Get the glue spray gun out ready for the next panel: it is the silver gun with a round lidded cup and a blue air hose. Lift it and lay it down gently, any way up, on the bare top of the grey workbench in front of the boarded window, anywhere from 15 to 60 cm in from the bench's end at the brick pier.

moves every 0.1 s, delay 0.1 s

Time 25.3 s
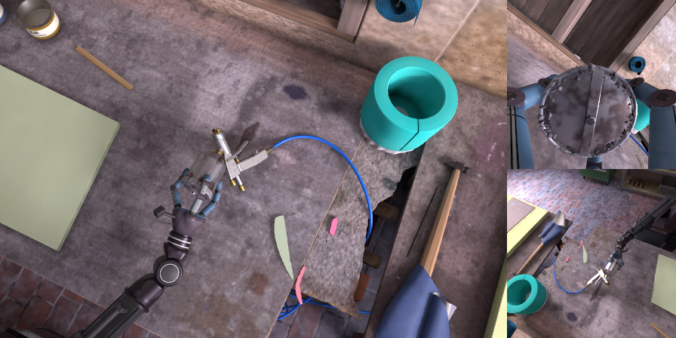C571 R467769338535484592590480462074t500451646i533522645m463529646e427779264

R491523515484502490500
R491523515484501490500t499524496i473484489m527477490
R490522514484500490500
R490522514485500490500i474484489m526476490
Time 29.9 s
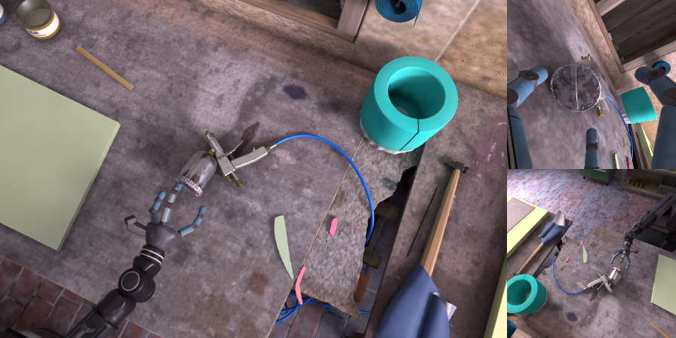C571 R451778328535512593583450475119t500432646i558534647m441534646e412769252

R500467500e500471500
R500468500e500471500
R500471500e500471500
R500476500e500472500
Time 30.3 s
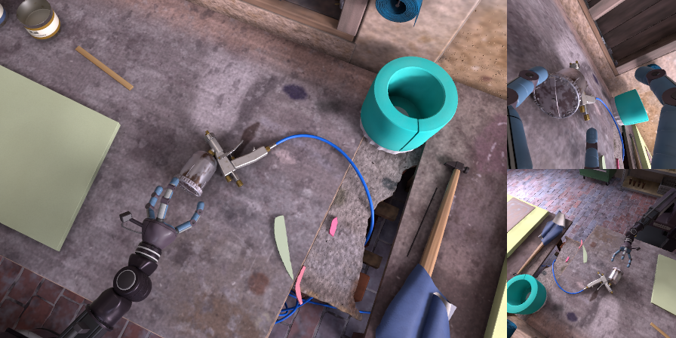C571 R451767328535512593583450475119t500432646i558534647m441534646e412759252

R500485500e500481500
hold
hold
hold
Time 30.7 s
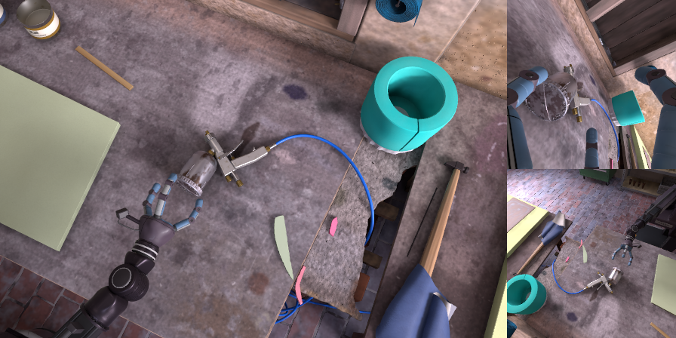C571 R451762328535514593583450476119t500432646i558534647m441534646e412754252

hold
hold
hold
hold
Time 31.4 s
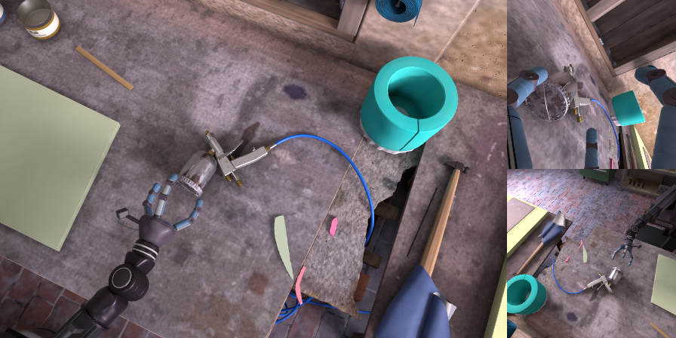C571 R451762328535513593583450476119t500432646i558534647m441534646e412754252

done
